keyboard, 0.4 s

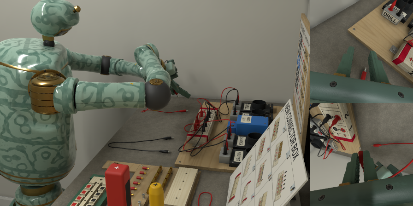R 61 481 1448, 49 78 38, -87 46 18, 9. L 118 551 1602, 79 58 21, 26 0 -96, 28. Base. Camera 625, -1 34 94, 100 3 0

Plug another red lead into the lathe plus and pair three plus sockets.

R> a10 r18 s28 i13 e18 j16 x9 L> a24 f14 s24 q3
